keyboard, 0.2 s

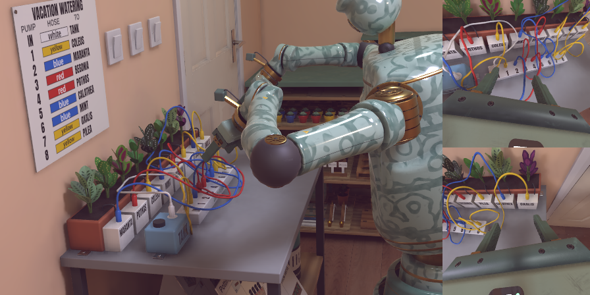R 34 461 1949, -72 70 0, -1 0 100, 70. L -34 461 1481, -52 70 49, 67 -1 74, 70. Base. Camera 632, -2 29 96, 100 6 0

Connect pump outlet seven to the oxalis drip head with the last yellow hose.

R> d15 r3 s6 q3 L> a15 r2 s52
